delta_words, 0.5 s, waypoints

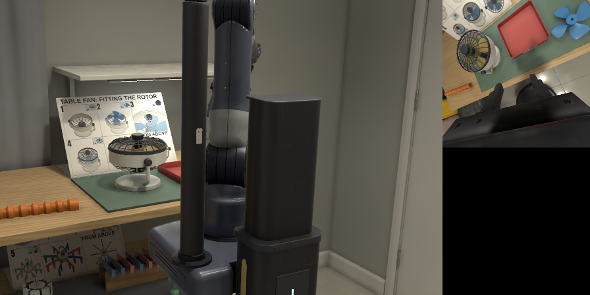R 3 304 1681, -33 90 29, 90 21 38, 59. Base. Camera 1416, 1 24 97, 100 -3 0

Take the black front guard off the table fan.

R left 165 down 28 away 77 tipaway 4 ccw 14 tipright 8 B500500500
